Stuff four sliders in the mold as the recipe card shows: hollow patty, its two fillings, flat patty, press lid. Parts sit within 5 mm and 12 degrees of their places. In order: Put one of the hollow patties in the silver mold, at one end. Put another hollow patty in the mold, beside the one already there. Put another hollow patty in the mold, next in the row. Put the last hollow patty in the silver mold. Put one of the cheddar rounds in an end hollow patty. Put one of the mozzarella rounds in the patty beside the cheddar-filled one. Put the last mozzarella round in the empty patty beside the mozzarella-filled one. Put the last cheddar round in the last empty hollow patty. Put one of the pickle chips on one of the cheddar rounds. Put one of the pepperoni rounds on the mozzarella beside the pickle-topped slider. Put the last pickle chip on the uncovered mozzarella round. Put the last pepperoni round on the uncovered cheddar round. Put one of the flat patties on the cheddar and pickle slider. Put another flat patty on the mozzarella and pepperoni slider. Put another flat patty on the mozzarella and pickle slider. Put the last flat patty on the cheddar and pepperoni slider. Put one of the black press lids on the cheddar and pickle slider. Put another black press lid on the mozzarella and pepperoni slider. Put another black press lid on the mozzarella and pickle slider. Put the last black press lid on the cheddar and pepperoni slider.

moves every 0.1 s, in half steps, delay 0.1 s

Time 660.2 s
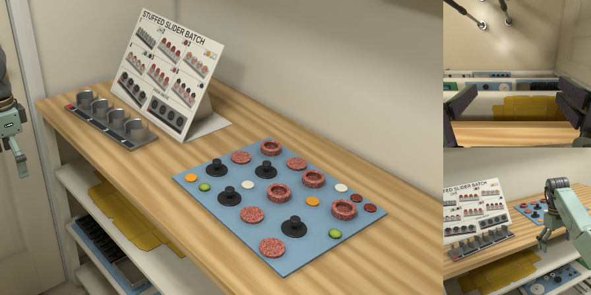C533 R386664481500600500437500578120e309634445

hold
B504500500
B513501500
B526501500
B539502500
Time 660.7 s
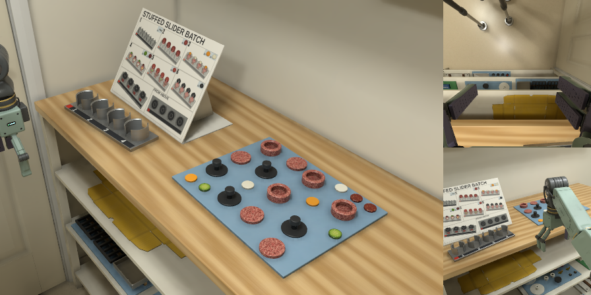C533 R388664483500600500437500578120e310634446

B550502501
B558503501
B565503501
B567503500
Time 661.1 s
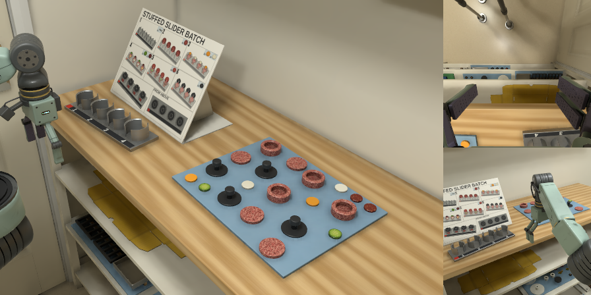C533 R403664497500600500437500577120e324634459

B566503500
B564503500
B558503501
B549502501
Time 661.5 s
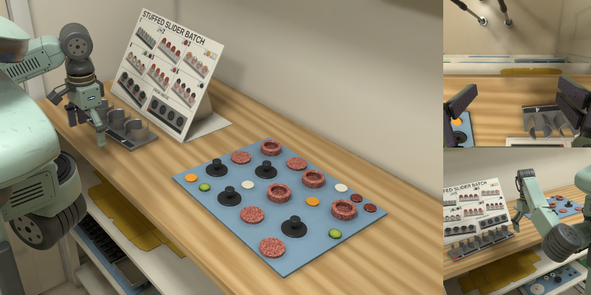C533 R424665515500600500437500577120e345634477

B539502500
B527501500
B514501500
hold
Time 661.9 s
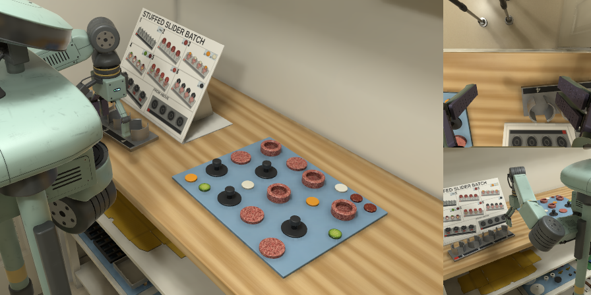C533 R435665525500600500437500577120e357634489

hold
hold
hold
hold
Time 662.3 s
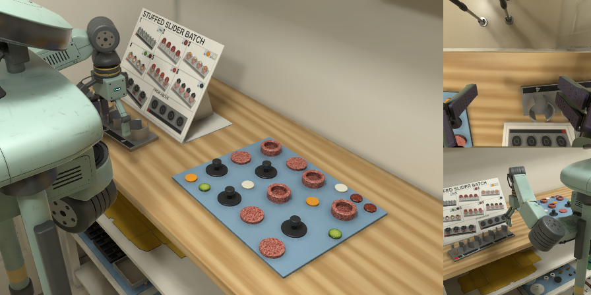C533 R435664525500600500437500577120e358634489

hold
R516498494500492500500
R536496487500484500500
R568494475500472500500
R591492467500460500500e551446539
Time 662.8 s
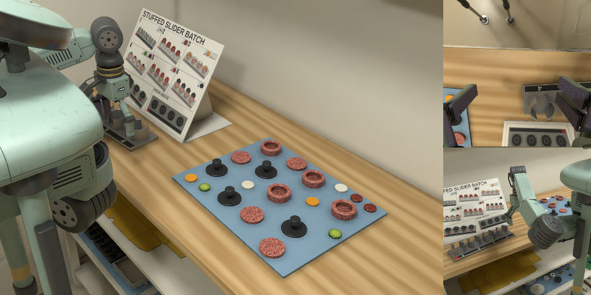C533 R438664524500600500433500574120e359632490

R605490462500452500500e565464565
R607490462500450498500e575490585
R605490462500452498500e585500591
R605490462500452498500e591488577
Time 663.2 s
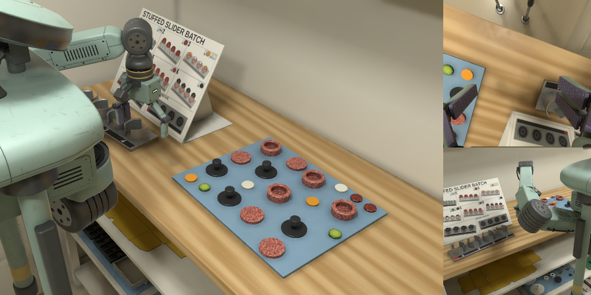C533 R458662517499600500413499549120e372624502

R609490460500452498500e603486570
R607490460500452498500e607490564
R605490462500452498500e611490556
R605490462500452498500e613482542
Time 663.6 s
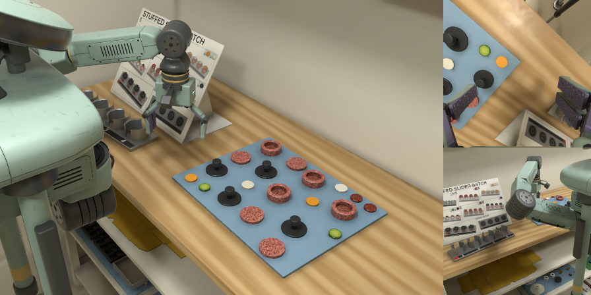C533 R480660509499600500402499517120e393621517

R607490462500452498500e615486534
R605490462500454498500e616490526
R607490462498452498500e618494520
R605490462500452498500e618498512
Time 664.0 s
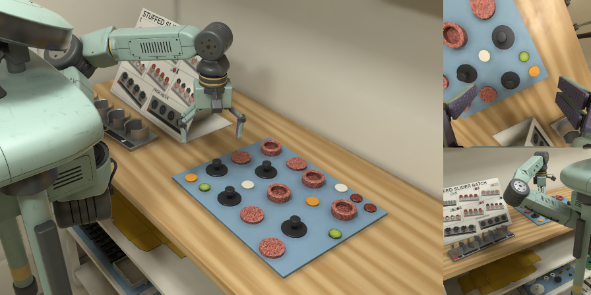C533 R501658501499600500401499483120e417618524

R605490462500452498500e618506506
R605492462500454498500e616502496
R605498462500454498500e614506488
R601504464502454498500e606508484
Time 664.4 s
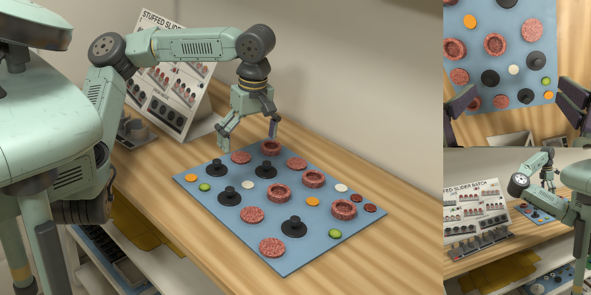C533 R523656493499600500413499451120e442618525

R580510473502464498500e578508485
R548512485500478498500
R520508494500490496500
R506504500
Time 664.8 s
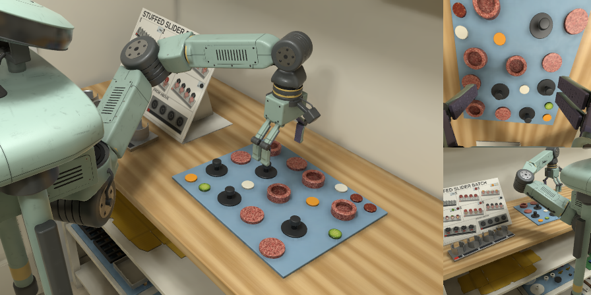C533 R539658487499600500428499431120e459618522

R500500502500500498500
R500500502
R500506500500500500460
R500536498500500500460
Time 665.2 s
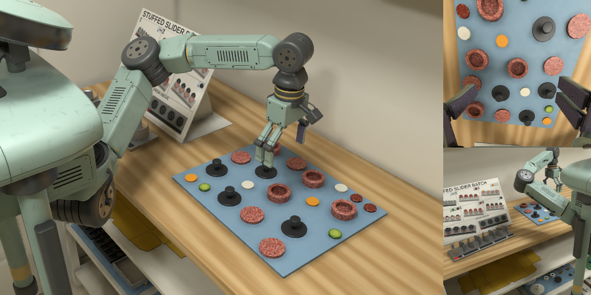C533 R540658487500600500429500430120e459618522

R500570498500498500460
R500586498500498500460
R500578496500500500466
R500546496500500500500
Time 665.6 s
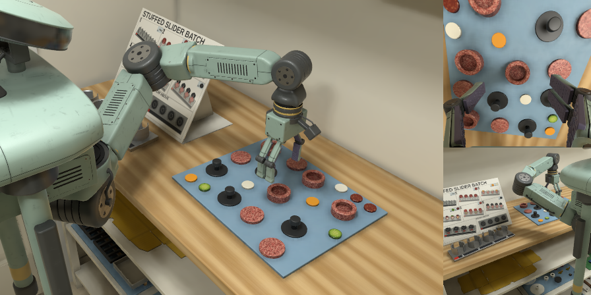C533 R540670486500600500430500429097e459623524

hold
hold
hold
hold
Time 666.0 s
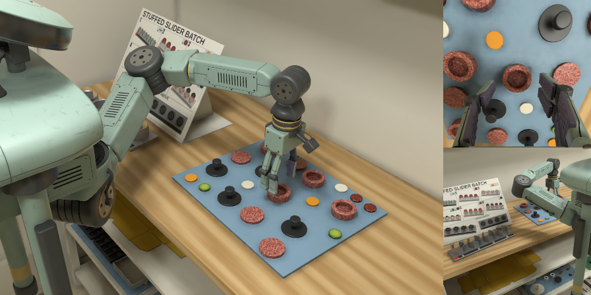C533 R540675486500600500430500429072e460625525

hold
R500514500
R500528500
R500534500
R500526500
